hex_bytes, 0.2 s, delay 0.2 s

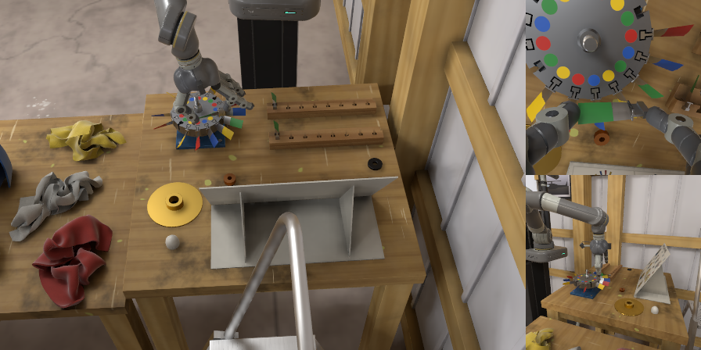R -168 1077 1105, 17 98 3, 94 -18 31, 68, tips 0 -47 176, 30 96 176, 0 45 178, -30 102 174. Base. Camera 1217, -2 77 63, 100 3 0

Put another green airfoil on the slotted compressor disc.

8F86237D47E78715BFA71800800800800800800800800800800800800800800800
